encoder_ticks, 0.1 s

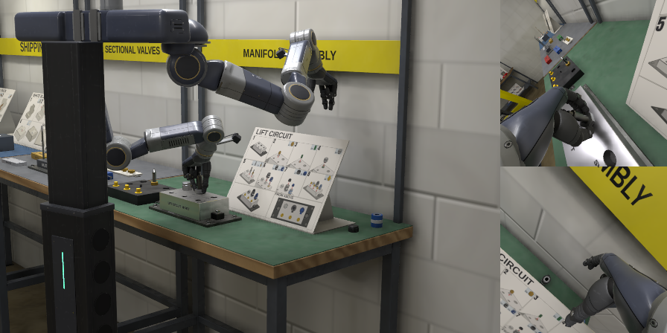R joints 49 73 -53 81 49 -87 21, 604 -331 351, 0 0 -100, 100 -9 0, 96, tips 15 -12 123, 24 105 124, 6 106 125, -10 40 66, -21 39 60. L joints -39 28 -14 73 -30 -114 106, 418 -2 85, 0 0 -100, -43 -90 0, 27, tips 16 -25 124, 23 -67 125, 6 -67 125, -10 -40 60, -21 -39 54. Torso joints 775. Base. Camera -1381 -1355 571, 83 53 -18, 54 -84 0
2604,2877,1441,2975,2606,1059,2287,96,15,-12,123,24,105,124,6,106,125,-10,40,66,-21,39,60,1601,2361,1893,2880,1709,751,3256,27,16,-25,124,23,-67,125,6,-67,125,-10,-40,60,-21,-39,54,775,0,0,2048

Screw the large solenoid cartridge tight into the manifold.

2603,2877,1441,2976,2606,1058,2289,96,15,-12,123,24,105,124,6,106,125,-10,40,66,-22,39,60,1648,2283,1841,2989,1688,852,3072,12,16,-39,121,22,-62,124,6,-62,123,-10,-40,59,-21,-40,52,775,0,0,2048
